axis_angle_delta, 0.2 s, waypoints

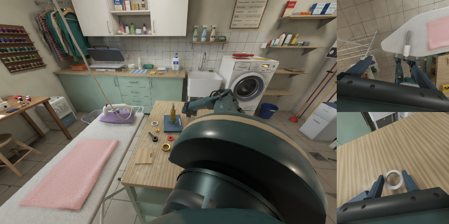R 327 -830 40, 14 -70 -70, -98 -20 1, 49. L 436 321 427, 0 0 -100, 0 -100 0, 110. Base. Head -58 33. Camera 76 -76 564, 44 -71 -55, -85 -53 0

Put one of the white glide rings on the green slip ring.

right position: 0.1 0.4 4.8; rotation: 0.36 0.63 -0.69 0.1; gripper: 4.0
left position: 0.0 0.0 0.0
base: 0.0 0.0 0.0
